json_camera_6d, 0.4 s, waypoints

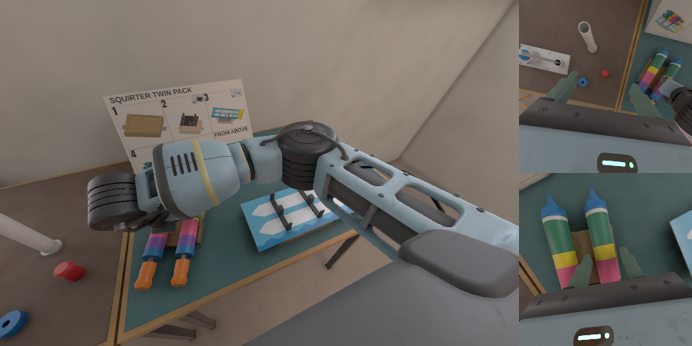R -194 114 461, 11 34 94, 98 -19 -5, 50. L -421 67 205, -22 40 89, 92 -22 33, 93. Base. Head -22 45. Camera 464, 0 -70 -71
{"right": {"position": [-0.194, 0.114, 0.461], "rotation": [-0.161, -0.922, 0.352, 0.981, -0.188, -0.046], "gripper": 0.050}, "left": {"position": [-0.421, 0.067, 0.205], "rotation": [-0.331, -0.890, 0.313, 0.917, -0.225, 0.330], "gripper": 0.093}, "base": [0.000, 0.000, 0.000], "head": [-0.390, 0.790]}

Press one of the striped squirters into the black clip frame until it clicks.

{"right": {"position": [-0.193, 0.131, 0.478], "rotation": [-0.159, -0.922, 0.352, 0.982, -0.186, -0.044], "gripper": 0.050}, "left": {"position": [-0.420, 0.067, 0.205], "rotation": [-0.330, -0.890, 0.313, 0.917, -0.224, 0.330], "gripper": 0.093}, "base": [0.000, 0.000, 0.000], "head": [-0.384, 0.790]}
